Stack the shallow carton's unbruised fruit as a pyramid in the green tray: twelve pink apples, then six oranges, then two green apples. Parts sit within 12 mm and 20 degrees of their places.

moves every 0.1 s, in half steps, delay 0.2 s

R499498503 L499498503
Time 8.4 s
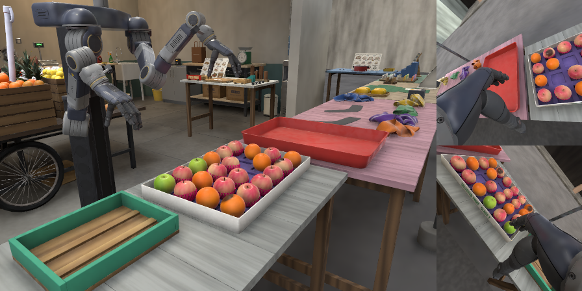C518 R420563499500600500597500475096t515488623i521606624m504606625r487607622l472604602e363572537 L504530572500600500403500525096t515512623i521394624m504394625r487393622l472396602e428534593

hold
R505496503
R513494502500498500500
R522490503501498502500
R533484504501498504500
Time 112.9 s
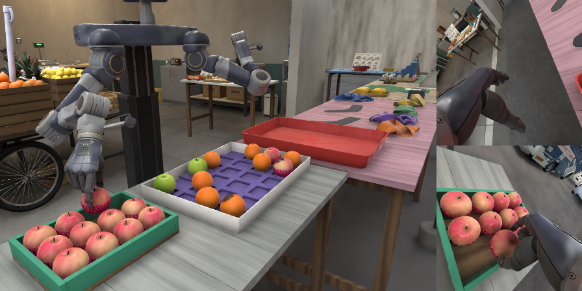C518 R420591428500600501503501400040t515511625i515586626m506545563r490543556l478542551e362566502 L538548684500600499468499405096t515512623i521394624m504394625r487393622l472396602e544543605

hold
R501498502500500500500
hold
R501500502
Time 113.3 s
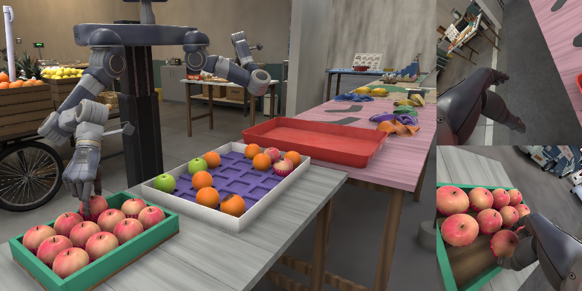C518 R419596426500600500501500400040t515511625i515586626m506545563r490543556l478542551e362567504 L538548685500600499468499405096t515512623i521394624m504394625r487393622l472396602e544543605

R501506504
R502512506
R499516504
R499516503t501514499i501486500
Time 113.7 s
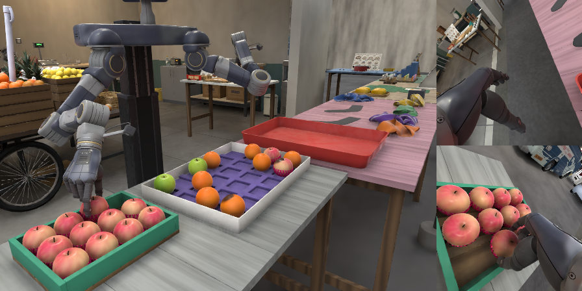C518 R419597427500600500501500400040t515511625i515586626m506545563r490543556l478542551e363568504 L538548685500600499468499405096t515512623i521394624m504394625r487393622l472396602e544543605

R499510503t500505500i500495500
R499504503t500499500i500501500
R498502501t500498500i500502500
Rt500497500i500503500
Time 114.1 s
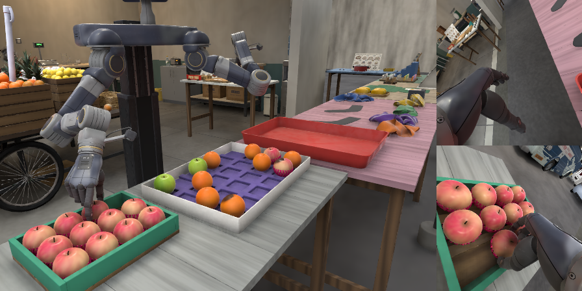C518 R420600427500600500501500400041t515510625i515587626m506545563r490543556l478542551e363569506 L538548685500600499468499405096t515512623i521394624m504394625r487393622l472396602e544543605

R501488502i500502500
R504474507t500494500i500504500m500500501r500499501l500500501
R518454517500496500500t500492500m500499505r500498504l500499504
R533438529500492500500i500503500m500498507r500499503l501497504e502478474
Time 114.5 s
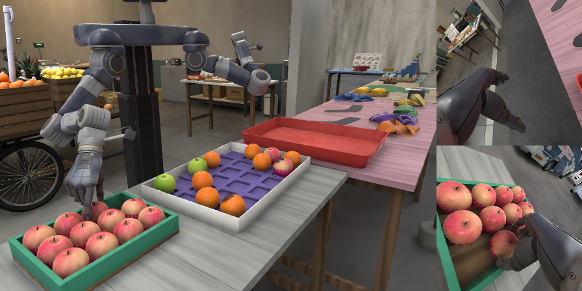C518 R420599427500600500501500400046t515507625i515590626m506545563r490543556l478542551e363569505 L538548685500600499468499405096t515512623i521394624m504394625r487393622l472396602e544543605

R558438548500486500500m500498508r500498506l500499504e509478470
R580450566500478500500m500500506r500499504e520486472
R592468577500474500500m500501504r500500504l500500502e530494476
R593480579500470500500r500500502e534496476
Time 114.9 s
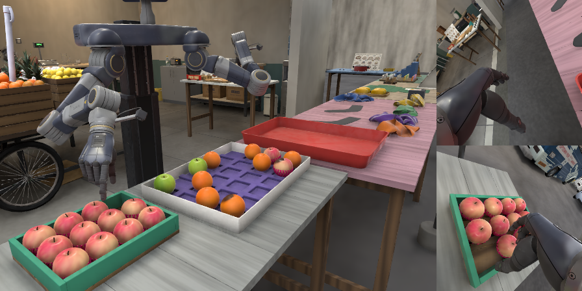C518 R427588433500600500507500400053t515500625i515594626m506543570r490541560l478539555e364566501 L538548685500600500468500405096t515512623i521394624m504394625r487393622l472396602e544543605

R596490580502468499500r500500502l501500502e539498477
R596498580502466499500m500500501r500500502e545498477
R596502580500464500500r500500502l500500502e548500480
R596504580500464500500e553498481
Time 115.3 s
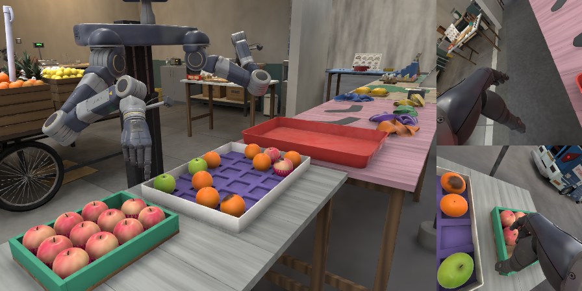C518 R451583453500600500532500405054t515500625i515594626m506544573r490541564l478540557e371565496 L538548685500600499468499405096t515512623i521394624m504394625r487393622l472396602e544543605

R596506580502462499500e556496480
R595506578502462499500e559494481
R595506578499462498500l501499501e563492481
R596506580499460498500e568490484
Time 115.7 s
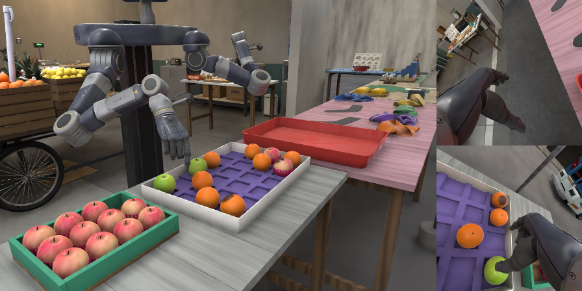C518 R472584470499600500557500418054t515500625i515594626m506544574r490541566l478540559e383564491 L538548685500600499468499405096t515512623i521394624m504394625r487393622l472396602e544543605

R596506580500460500500e573488487
R595504578499462498500e577484492
R594506581501462497500e577482498
R594506581501462497500e581482503
